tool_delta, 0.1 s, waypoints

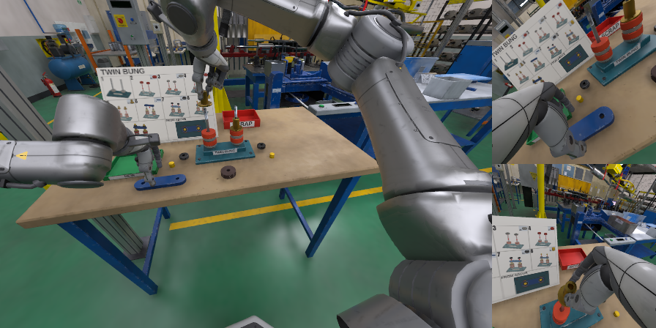R -124 145 525, -33 93 17, 47 0 88, 10, tips 15 30 134, 19 63 136, 7 49 68, -11 47 60. L -265 324 364, 0 100 0, 21 0 -98, 41, tips 12 -11 134, 16 -90 135, 7 -47 80, -11 -44 71. Base. Camera 371, 0 63 78, 100 0 0

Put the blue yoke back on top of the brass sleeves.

R505500506500500499490t502520494i501480492m500500500r500500500 L501500500501500500501t500500500m500500500r500500500 B500500500
